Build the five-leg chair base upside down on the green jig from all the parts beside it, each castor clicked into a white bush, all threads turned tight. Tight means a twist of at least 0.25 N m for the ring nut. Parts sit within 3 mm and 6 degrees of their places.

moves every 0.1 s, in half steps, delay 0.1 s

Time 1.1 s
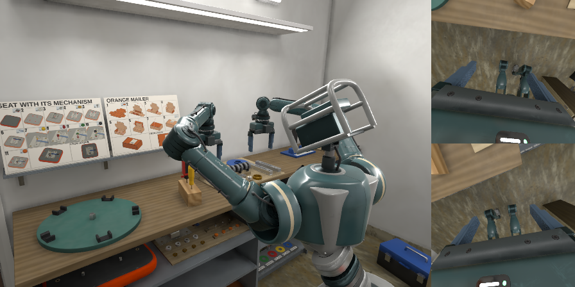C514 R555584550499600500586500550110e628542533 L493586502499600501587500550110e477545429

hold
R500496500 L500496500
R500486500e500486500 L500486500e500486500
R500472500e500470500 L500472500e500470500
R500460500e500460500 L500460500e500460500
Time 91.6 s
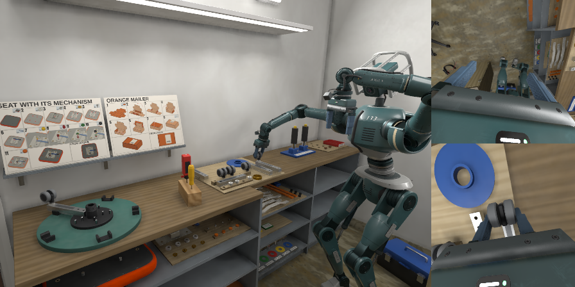C514 R577637695483596520580501560047e652559710 L628553514499600500477500597110e692512479

hold
R504520501
R500504500501500498500e497496497
R500494500e500494500
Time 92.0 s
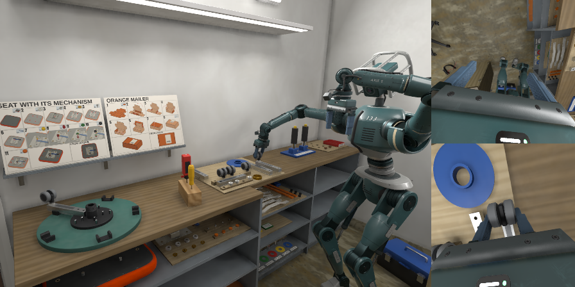C514 R577637695484597520580501560047e652559710 L627553514499600500477500597110e692512479

R500488500e500494500
R501486498
hold
hold
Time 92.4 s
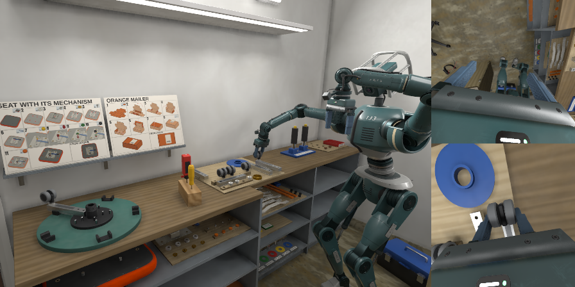C514 R577636695484597521580500561047e652558710 L627553514499600500477500597110e692511479

hold
hold
R500504500
R500512500
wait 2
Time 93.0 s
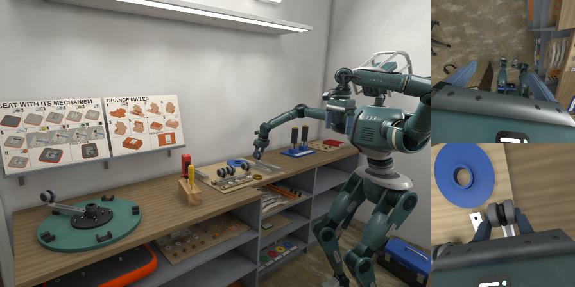C514 R577637695484596521580500560047e652558710 L627553514499600500477500597110e692511479

R501502498498500499510
R501502498498500499505
R500500500
hold
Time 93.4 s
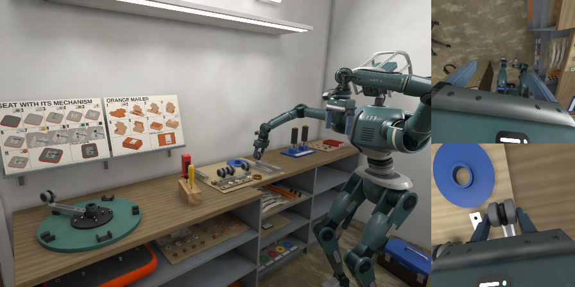C514 R577637695484597520580501560052e652558710 L627553514499600500477500597110e692511479

R500498500
R503484497
R506466493
R512448487
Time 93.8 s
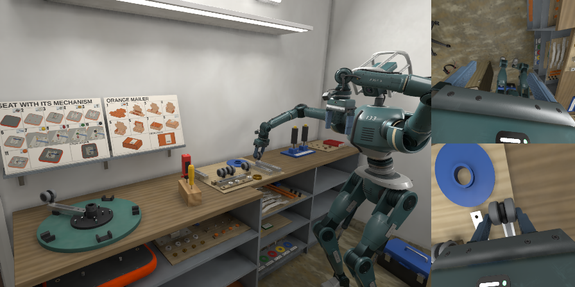C514 R577635694484597520580501561052e652558710 L627553514499600500477500597110e692511479

R518440478502500501500
R534458457504500501500
R550486435505500503500
R560510421505500503500
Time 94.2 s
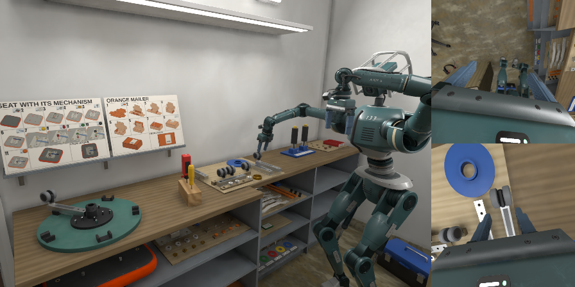C514 R583625687483596521580501561052e656557712 L627553514499600500477500597110e692511479

R564526415507500504500
R561536419507500504500e478496488
R556540430505500503500e470494482
R534540457
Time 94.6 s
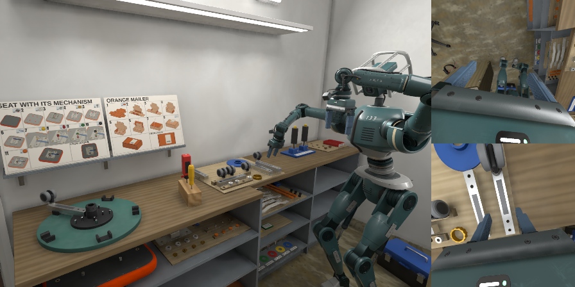C514 R597631669480594527579500561052e655558711 L627553514499600500477500597110e692511479

R513540483
R503526497
hold
R500500500
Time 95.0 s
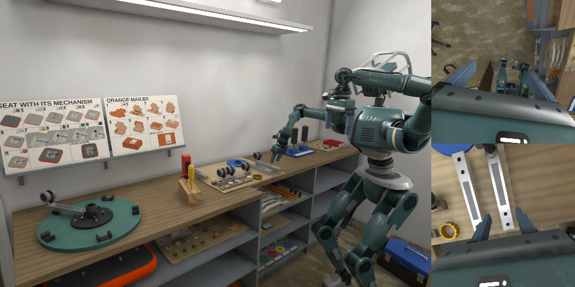C514 R600637665479594527579500561052e650558709 L627553514499600500477500597110e692512479

hold
hold
R499514502500498500491
R501530502e496514499
R501542502e490518497
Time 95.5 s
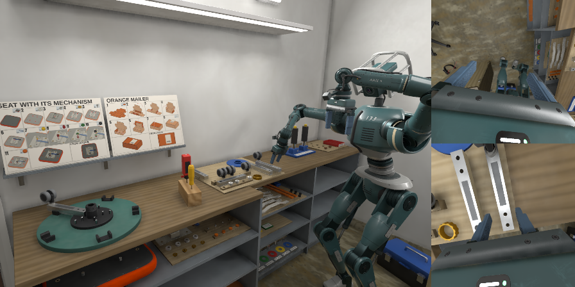C514 R600640665479594527579500561047e650558709 L627553514499600500477500597110e692512479

R502546501500498500500
R500542500
R502534501
R502518501
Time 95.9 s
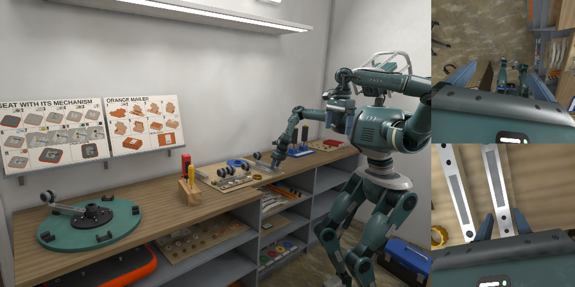C514 R600649666479594527579500562043e648562707 L627553514499600500477500597110e692512479

hold
hold
R500500500500500500460
R498500499500500500460
R500500500500500500460
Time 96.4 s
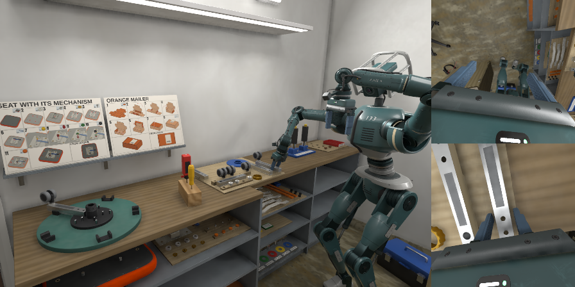C514 R600650666479594527578500562042e648562707 L627553514499600500477500597110e692512479

R500500500500500500467
hold
hold
R500498500
R500486500
